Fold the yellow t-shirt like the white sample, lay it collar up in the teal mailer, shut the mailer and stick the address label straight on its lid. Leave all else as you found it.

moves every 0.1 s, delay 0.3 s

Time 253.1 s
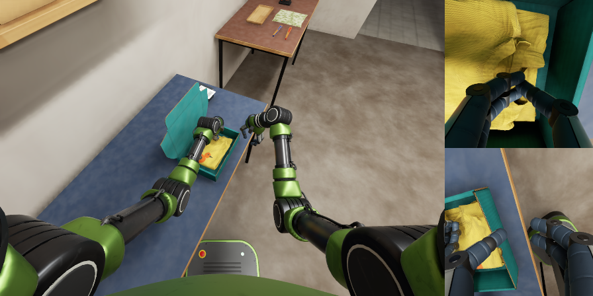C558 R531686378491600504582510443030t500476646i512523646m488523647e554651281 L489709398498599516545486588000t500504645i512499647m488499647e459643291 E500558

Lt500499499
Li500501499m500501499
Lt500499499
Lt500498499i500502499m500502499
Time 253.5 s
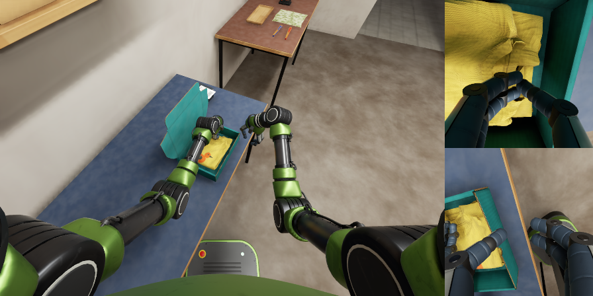C558 R531686378491600504582510443030t500476646i512523646m488523647e554651281 L489707399500598519545483588000t500505646i512496647m488496647e458644290 E500558

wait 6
L499499498499500501500t500499500i500501500m500501500
L499499496498500501500t500506500i500494500m500494500
L498499495496500501500t500515500i500485500m500485500
L497499493495500501500t500518500i500482500m500482500
L497499493494500502500
L497499493493500502500
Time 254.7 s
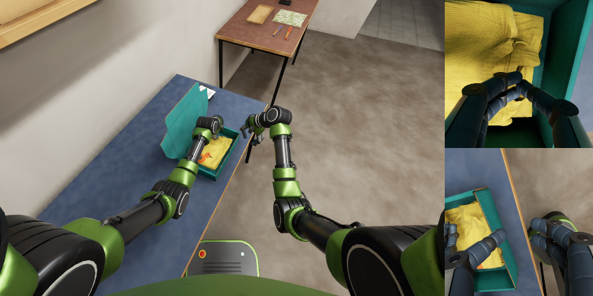C558 R531686378491600504582510443030t500476646i512523646m488523647e554651281 L489707398499598518545484588000t500506645i512495647m488495646e458644290 E500558

L497498494493500502500
L497498494493500502500
L497499494493500503500
L498500495493500503500
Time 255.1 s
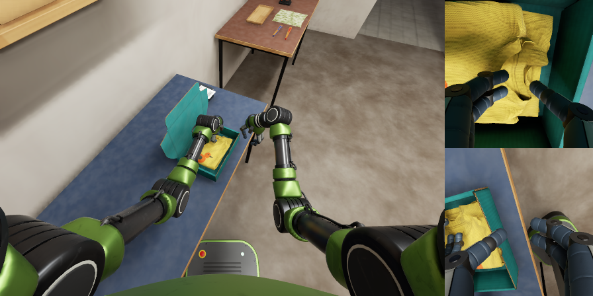C558 R531686378491600504582510443030t500476646i512523646m488523647e554651281 L488707396497599511545491589028t500523645i512478647m488478647e459643291 E500558

L499502496494500502500
L499504497
L499507497
L499508498
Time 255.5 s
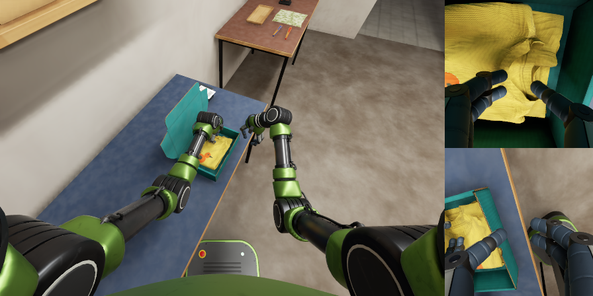C558 R531686378491600504582510443030t500476646i512523646m488523647e554651281 L487707394494600502545500589029t500524645i512477647m488477647e459641294 E500558

L499509498
L499509498
L499509498
L500508499
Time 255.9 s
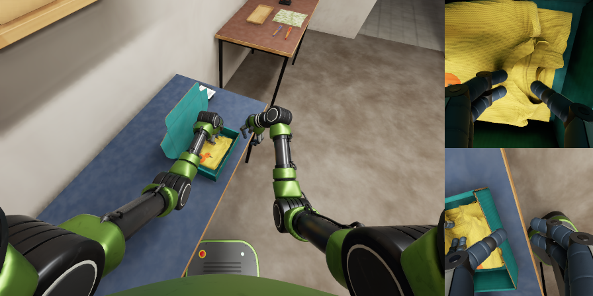C558 R531686378491600504582510443030t500476646i512523646m488523647e554651281 L487710393494600499545504589029t500524645i512477647m488477647e460640295 E500558

L500506499
L500504499
L499502499
hold
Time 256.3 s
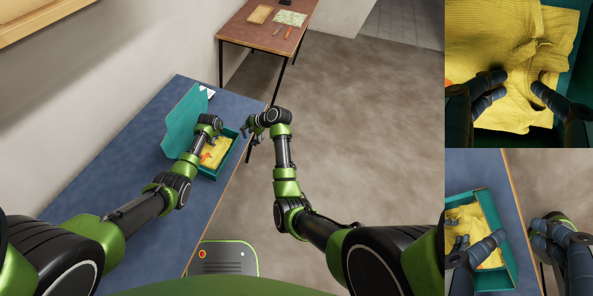C558 R531686378491600504582510443030t500476646i512523646m488523647e554651281 L487713393494600499545504589029t500524645i512477647m488477647e460640296 E500558

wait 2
L500500499t500497500i500504500m500504500
Lt500496500i500505500m500505500
Lt500496500i500505500
Lt500496500i500505500m500505500
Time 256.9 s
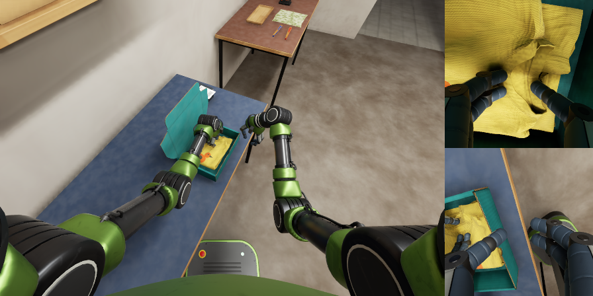C558 R531686378491600504582510443030t500476646i512523646m488523647e554651281 L487714393494600499545504589029t500524645i512477647m488477646e460640296 E500558

Lt500496500i500505500m500505500
Lt500496500i500505500m500505500
Lt500496501i500505500m500506500
Lt500496501i500505500m500506500
